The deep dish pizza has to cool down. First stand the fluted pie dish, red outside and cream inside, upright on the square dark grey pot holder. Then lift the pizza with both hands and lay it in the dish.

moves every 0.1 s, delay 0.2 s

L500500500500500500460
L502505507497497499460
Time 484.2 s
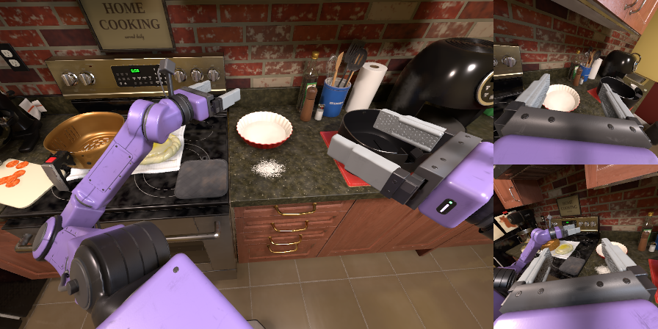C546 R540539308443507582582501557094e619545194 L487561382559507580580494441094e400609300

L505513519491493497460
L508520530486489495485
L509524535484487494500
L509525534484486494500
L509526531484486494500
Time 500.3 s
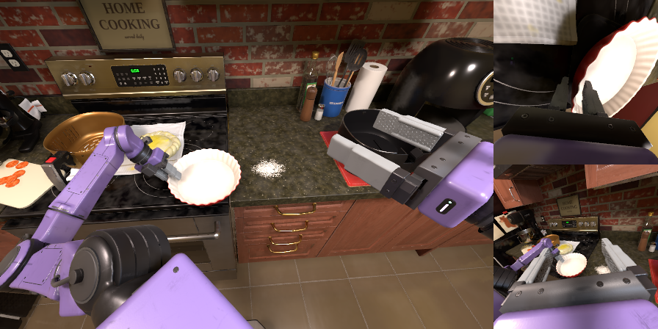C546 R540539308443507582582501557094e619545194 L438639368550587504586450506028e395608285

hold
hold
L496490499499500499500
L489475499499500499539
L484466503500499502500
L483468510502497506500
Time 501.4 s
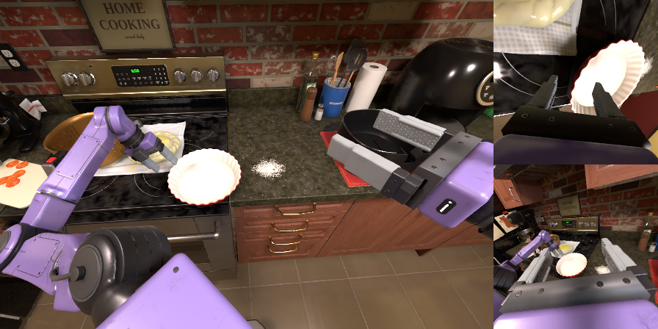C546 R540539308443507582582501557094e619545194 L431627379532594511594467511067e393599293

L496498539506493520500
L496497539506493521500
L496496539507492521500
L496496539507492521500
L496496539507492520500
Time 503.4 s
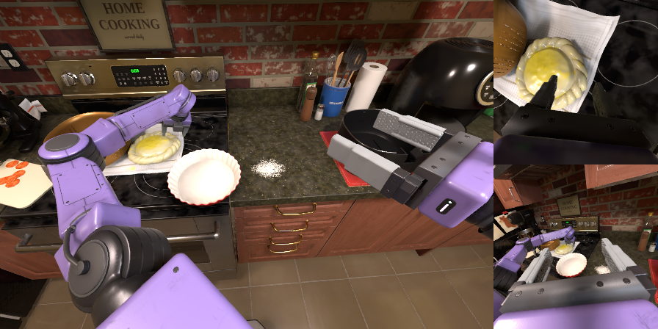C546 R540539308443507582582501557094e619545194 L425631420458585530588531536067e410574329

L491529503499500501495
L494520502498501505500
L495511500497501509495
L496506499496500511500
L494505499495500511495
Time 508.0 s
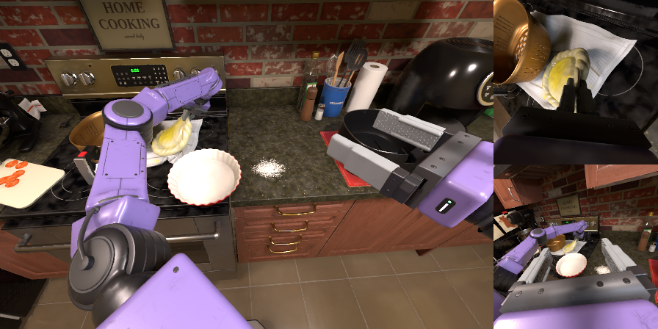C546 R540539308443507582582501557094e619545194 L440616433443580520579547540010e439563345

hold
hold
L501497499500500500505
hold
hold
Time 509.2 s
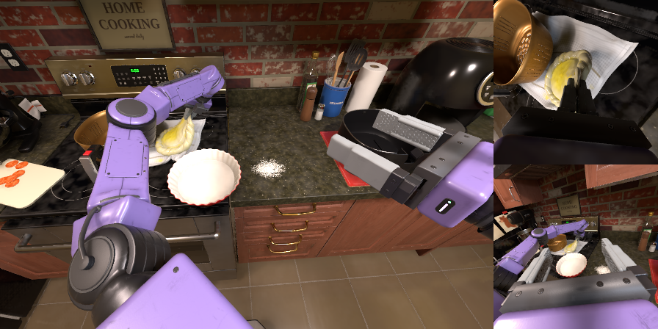C546 R540539308443507582582501557094e619545194 L440616433443580520579547540009e439563345

L525525509505510501500
L527526511505510501500
L528525511506510500500
L529524511506509500500
L529523510506509500500
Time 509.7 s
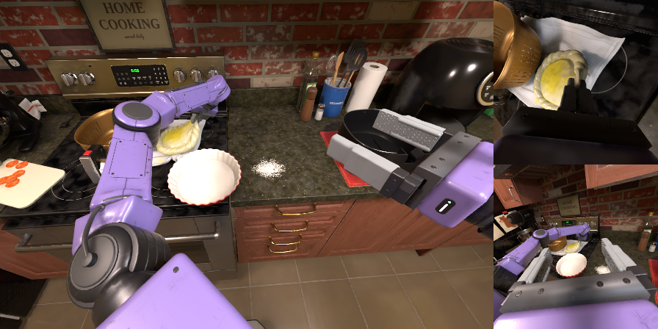C546 R540539308443507582582501557094e619545194 L448625436444578529582546534008e442567346

L529522511506510500500
L529522511506510500500
L527521510506509499500
L523518508505507499500
L517515507
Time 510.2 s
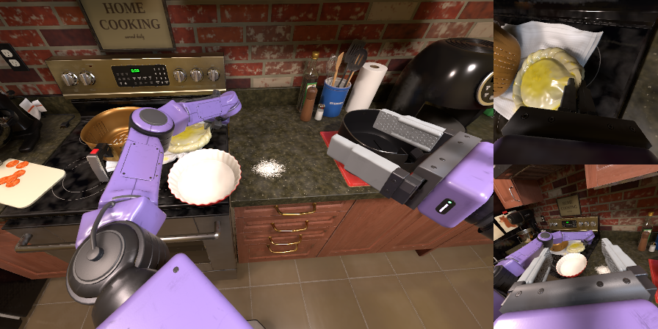C546 R540539308443507582582501557094e619545194 L461636442449574544586544526008e448572348

L511510505
L505506503500500499505
hold
hold
L501501500
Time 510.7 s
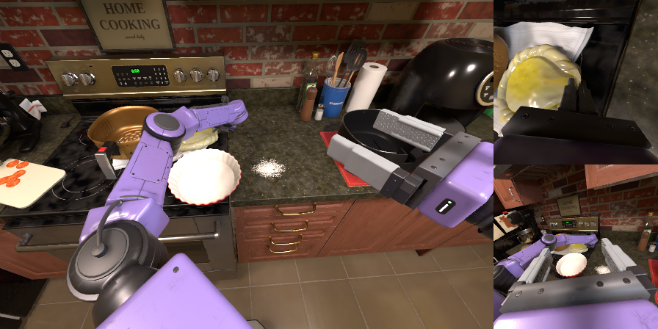C546 R540539308443507582582500557094e619545195 L465640444451573547587543524008e452574349

hold
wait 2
L500501501500501500528
hold
L500500500
L499497499
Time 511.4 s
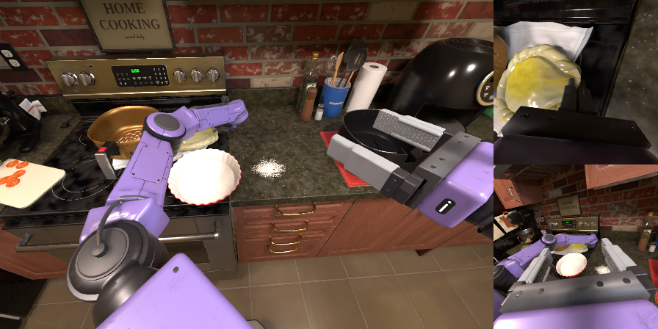C546 R540539308443507582582501557094e619545194 L466640443451573548587543523035e452574348

L502490495
L507482491
L512474488
R501500499 L511471485499501499504
L493469482497506498500e461487491
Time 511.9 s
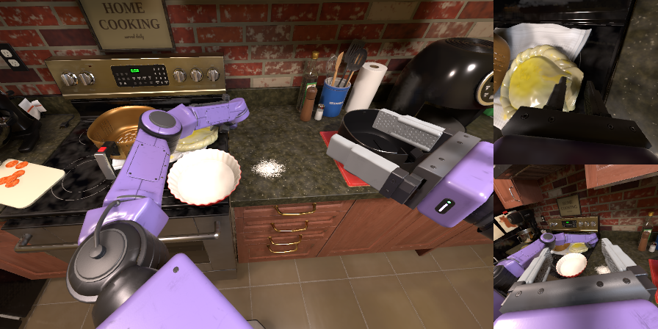C546 R540539308443507582582501557094e619545194 L468635441452573548587542523035e449571348

L472470477494512497500e438488482
L455470474492516496500e424495473
L450471472491518496500e425505466
L451471472491518495500
L452472472491519496500
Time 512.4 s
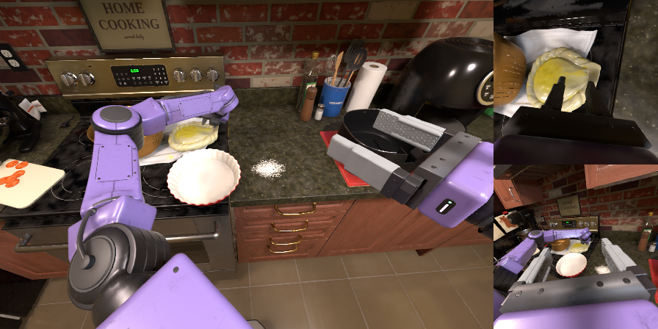C546 R540539308443507582582500557094e620545194 L456620430465580549592539502039e426567340

L452474472491519496500
L451478471491519496500
L449483470491519496500
L448487470491519496500
L448492469491520496500
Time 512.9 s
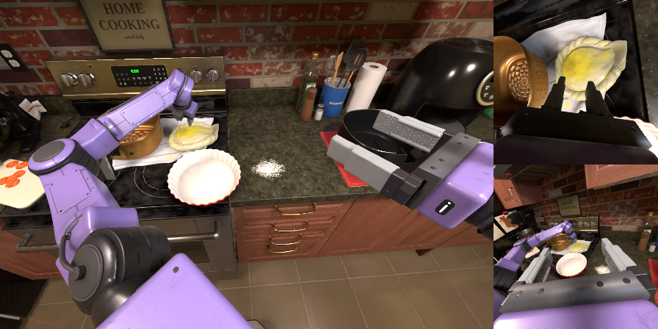C546 R540540308443507582582501557094e619545194 L436611419483587547591532474039e403579323

L448495469491520495500
L448498468490520495500
L447500468490520495500
L446501468490520496500
L449501469491520496500
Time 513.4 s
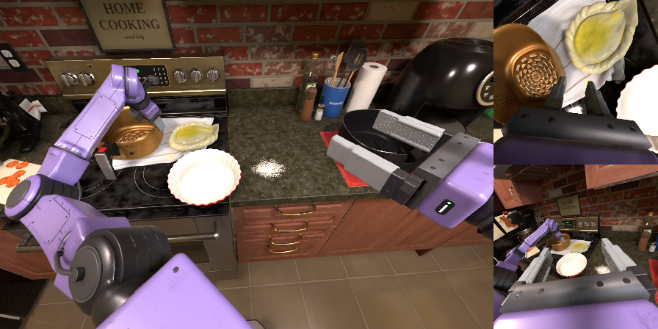C546 R540540308443507582582501557094e619545194 L412608404504593536579519441039e396588309

L464501478494514497500
L482500489
L495500497
hold
hold
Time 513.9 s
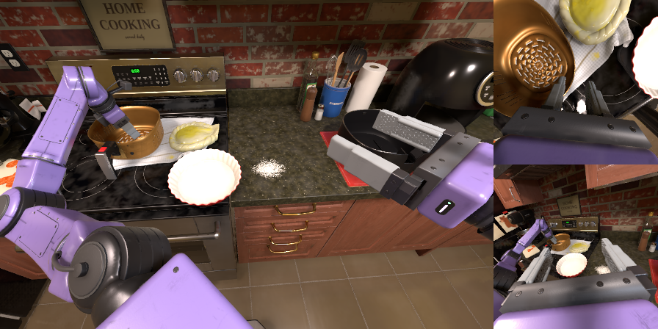C546 R540540308443507582582501557094e619545194 L401608397512595528569512429039e394588304

L500509506496498505496
L501518513492497510500
L502526516491497511500
L503529515493498509500
L501531511
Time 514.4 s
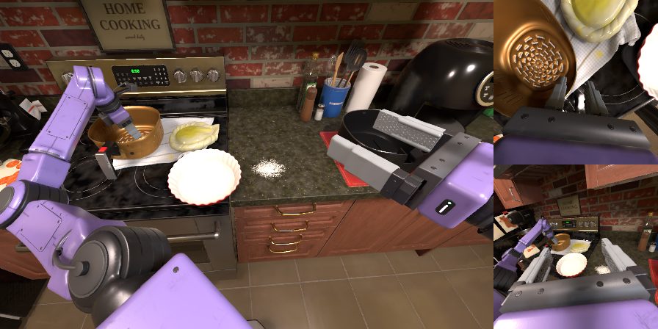C546 R540540308443507582582501557094e619545194 L401615401502598520570513430035e395584309

L500531507499499502500
L499530505
L499529505
L500521504
hold
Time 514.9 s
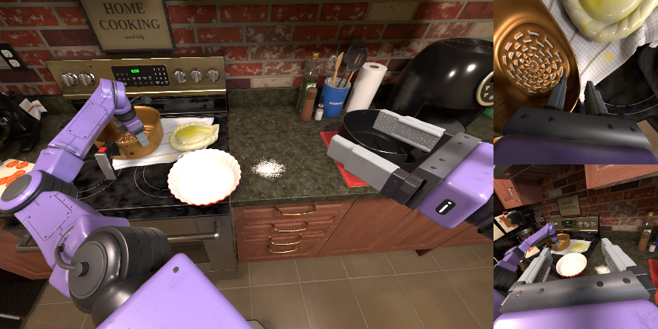C546 R540539308443507582582501557094e619545194 L401627404499598518570514430035e397585312

hold
L500499499500500500464
hold
hold
hold
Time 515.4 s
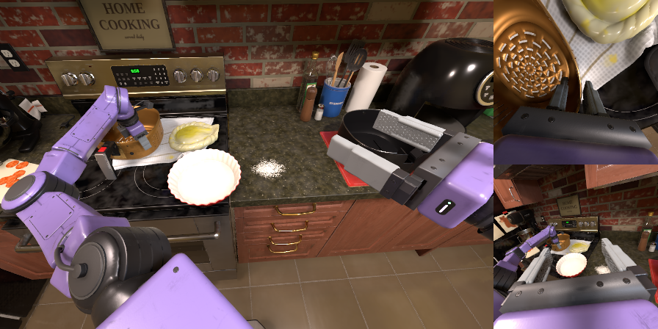C546 R540540308443507582582501557094e619545194 L401630405499598518571513431008e397586312

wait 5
L501498500
hold
hold
L500493500
L500488500
L500484500
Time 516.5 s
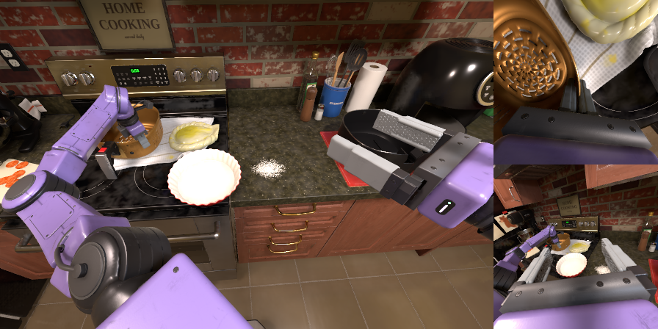C546 R540540308443507582582501557094e619545194 L401630405500598517571513430008e397586312

L500484499
L500486499
hold
hold
hold
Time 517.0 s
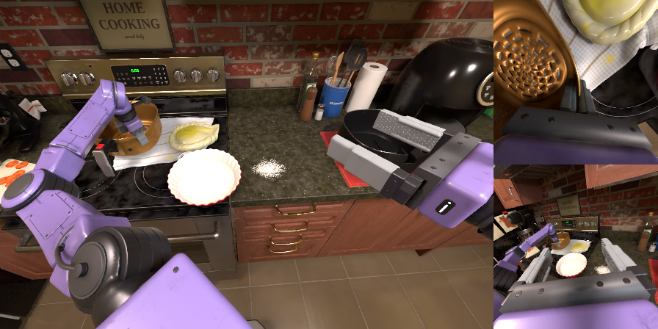C546 R540540308443507582582501557094e619545194 L401625404500598518571512430008e397584312

L492496496501500503500
L483494493
L471494488501501503500
L464496485501502502500
L458498483501502502500
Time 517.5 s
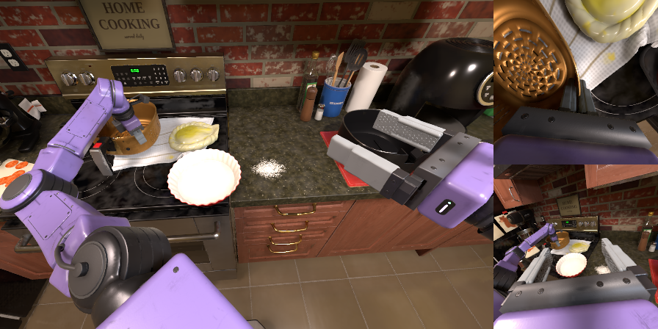C546 R540540308443507582582501557094e619545194 L396624403499598518570513430008e396585310

L455500482501502502500
L454500482501502502500
L454499482501502502500
L456499482500502502500
L460501483500502503500
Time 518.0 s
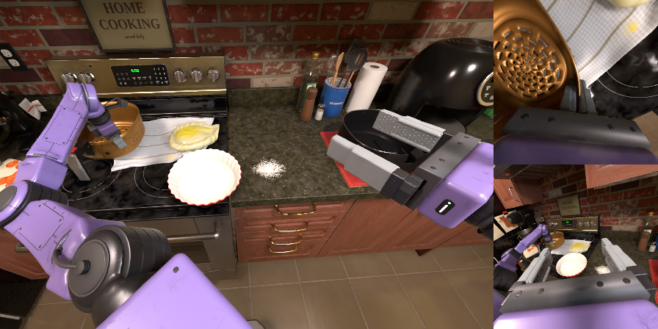C546 R540540308443507582582501557094e619545194 L377624395501598519567513427008e394586304

L470504487
L481507492501501503500
L492510497
L498511499
L500507500
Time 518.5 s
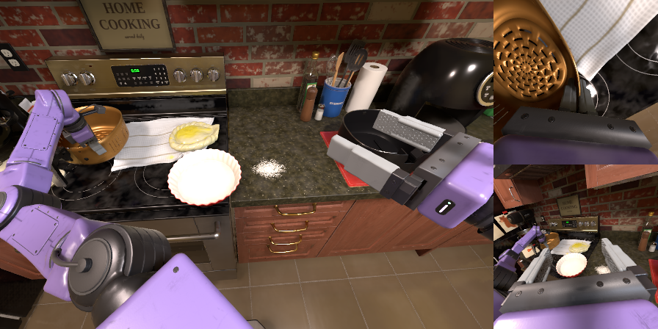C546 R540540308443507582582501557094e620545194 L365627390500598518565513425008e393586302

hold
hold
L500498499
hold
hold
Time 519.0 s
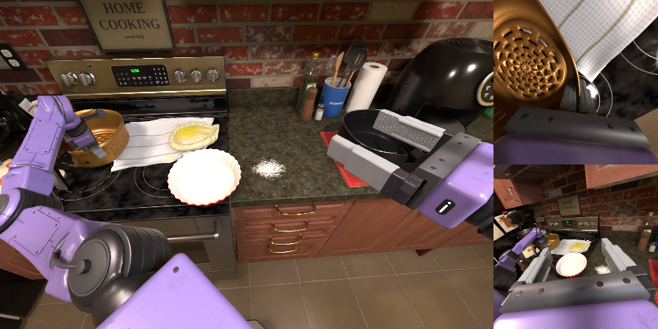C546 R540540308443507582582501557094e619545194 L365630391500598518565514425008e393587302

hold
L500500500500500500526
hold
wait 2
L500500499
hold
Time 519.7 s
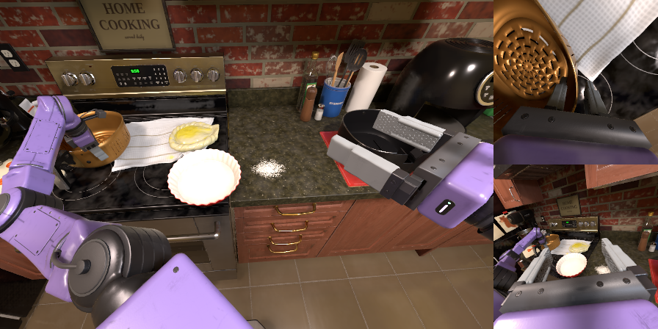C546 R540540308443507582582501557094e619545194 L365630391500598518565514425034e393587303

L500489497
L500469494
L503453493500499500533
L509449494
L522459501501496501500
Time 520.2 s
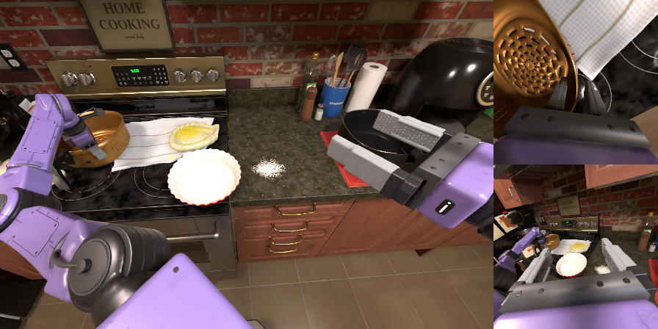C546 R540540308443507582582501557094e619545194 L365622389500598519565514426055e392585301

L540475511503493501500
L554488520504490501500
L561495524504489501500
L563496525504488501500
L563496524504488501500
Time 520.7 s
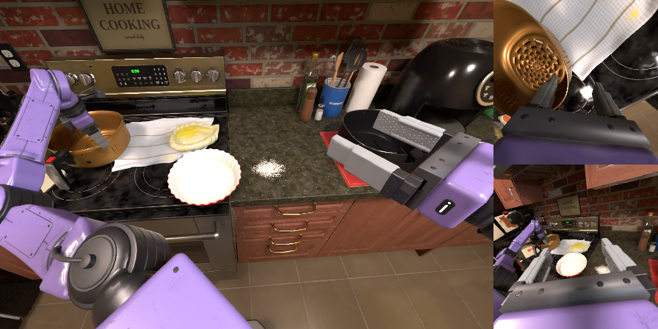C546 R540540308443507582582501557094e619545194 L381610394496597523573518434067e392583302

L563496524505488500500
L562497524505489500500
L562498524505489500500
L562500524504489501500
L562502524504488501500
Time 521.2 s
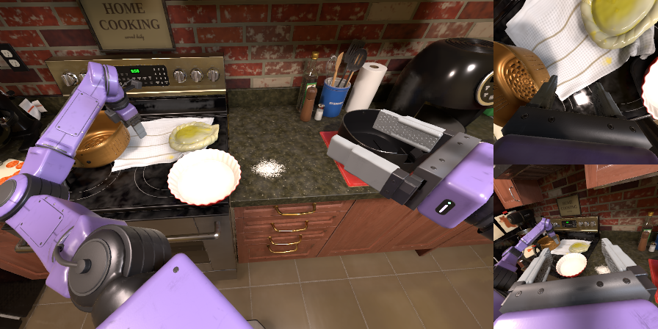C546 R540540308443507582582501557094e619545194 L406609404491596528582523448067e396583312

L562505524505488501500
L561507524505489501500
L561510523505489501500
L560513523505489501500
L560516523505489501500
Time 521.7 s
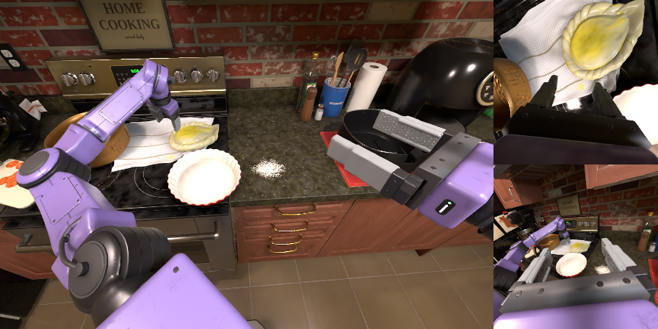C546 R540540308443507582582501557094e619545194 L436612415483593532590528466067e406575325

L560518523505489500500
L559519523505489500500
L549516519504491500500
L529510511
L511504504
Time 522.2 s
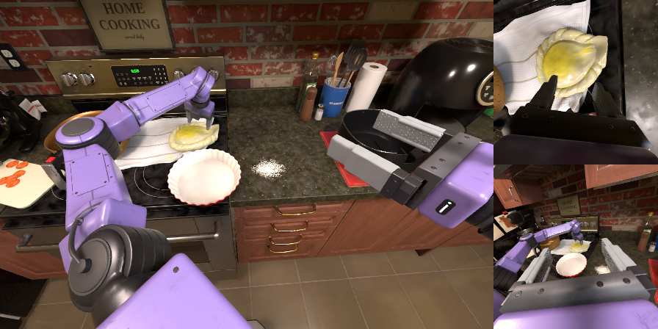C546 R540540308443507582582501557094e619545194 L459618424477591534594531483067e424567339

hold
hold
hold
hold
hold
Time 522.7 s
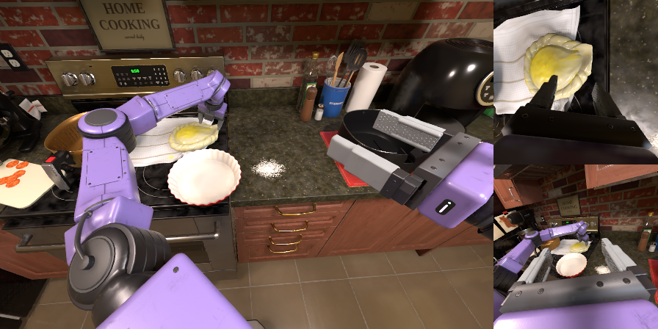C546 R540539308443507582582500557094e619545194 L464620426476591535594531485067e427567341

L500501500
L500501500
hold
hold
hold
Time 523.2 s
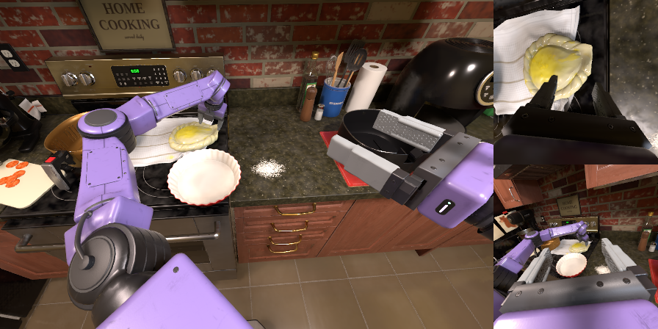C546 R540540308443507582582501557094e619545194 L464621426476590535594531485067e427567341

L499510502
L497520504501500501500
L496529505502500502500
L496531506
L496531506502501501500e502511502
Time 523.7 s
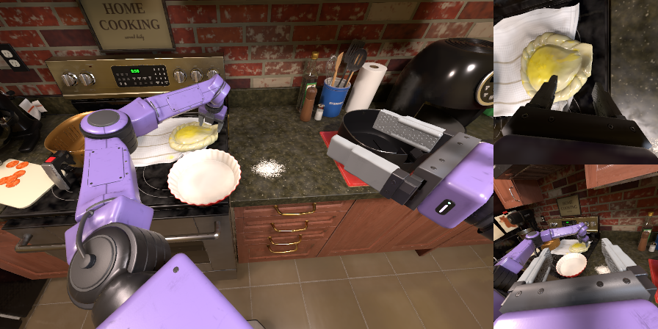C546 R540540308443507582582501557094e619545194 L464626428475590536594532486067e427568341

L496530505502501501497e502512502
L496527504502501502500
L496523504502501504497
L497515503502500506497
L497508501502500509497
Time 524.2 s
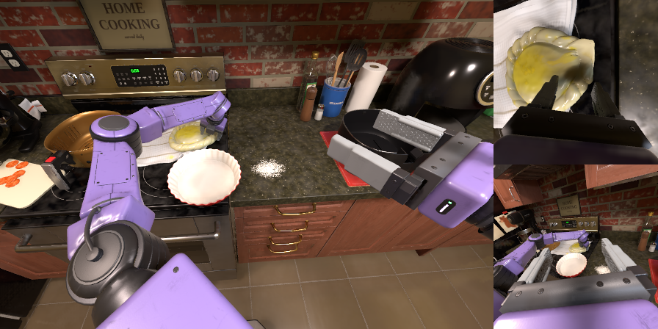C546 R540539308443507582582501557094e619545194 L462639430472588538593535486062e429572342

L497505501502500510497
L495505501501500510497
L496504501501500507497
L496503501500500504497
L497504501
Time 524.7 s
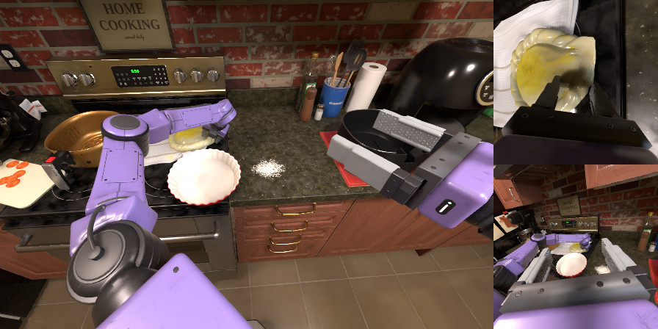C546 R540539308443507582582501557094e619545195 L461640431461582541587548487054e433572344

L497504501500500500497
hold
L498503501500500500497
hold
L498503501499499500497
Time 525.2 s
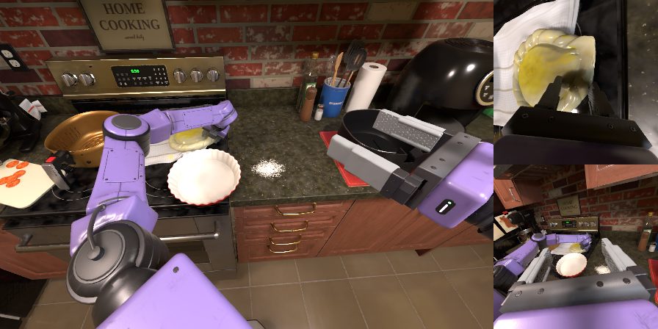C546 R540539308443507582582501557094e619545195 L461641431460582541586549486049e433572344

hold
L499502500500500500497
L499502500500500500500
L499502500500500500497
hold
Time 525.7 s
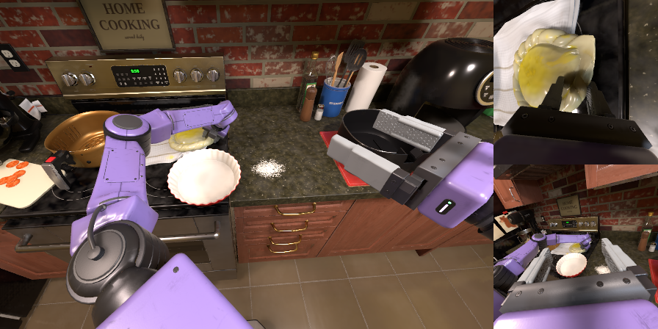C546 R540539308443507582582501557094e619545195 L461641431460582541586549487044e433572344

L499502500499500500497
hold
L499502500499500499497
hold
L498502500500499499497
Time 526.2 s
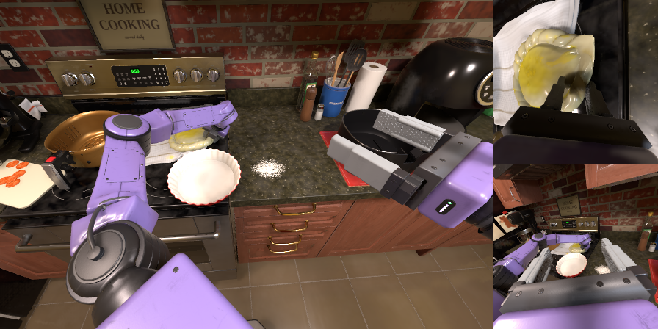C546 R540539308443507582582501557094e619545195 L461641430460582541586549486038e433572344

hold
L498502500500500500497
hold
L499502501500500500497
hold
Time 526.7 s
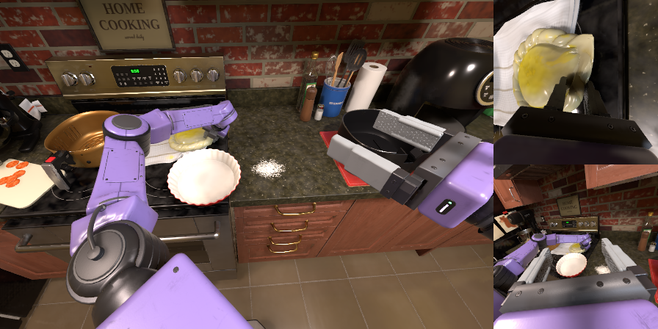C546 R540539308443507582582501557094e619545195 L461641430460582541586549486032e433572344

L498502500499499500497
L498502500
L498502500499500500497
L499502500500500500500
L498502500500500500497
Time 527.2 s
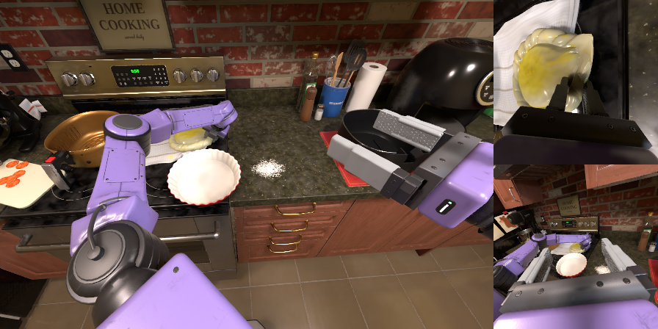C546 R540539308443507582582501557094e619545195 L460641431460582541586549487029e433572344

hold
L498502500500500500497
hold
L499502500500499500497
hold
